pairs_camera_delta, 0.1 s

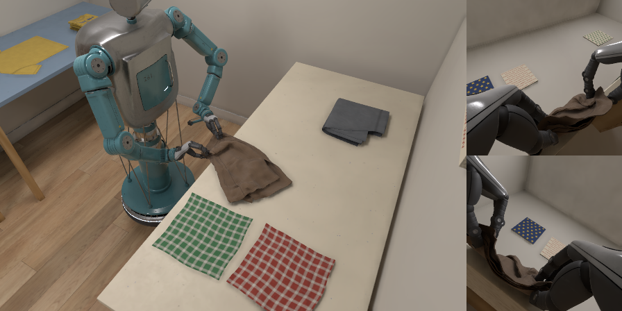R -126 -7 1525, 94 34 1, 24 -64 -73, 12, tips 15 32 125, 21 57 126, 4 59 125. L -70 -90 1598, 42 89 -17, -26 30 92, 2, tips 16 -37 125, 22 -53 126, 6 -54 126. Base. Camera 1852, 0 -71 -71

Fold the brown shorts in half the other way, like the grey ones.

R: position x=+0 y=+1 z=+0 rotation rx=+0.0 ry=+0.0 rz=+0.1 grip=-10 thumb thumb_x=+0 thumb_y=+6 thumb_z=+0 index index_x=+0 index_y=-6 index_z=-1 middle middle_x=+0 middle_y=-5 middle_z=+0 | L: position x=+0 y=+0 z=+0 grip=-2 thumb thumb_x=+2 thumb_y=-32 thumb_z=-15 index index_x=-4 index_y=+25 index_z=-12 middle middle_x=-1 middle_y=+14 middle_z=-7 | base forward=+0 left=+0 turn_left=+0.0
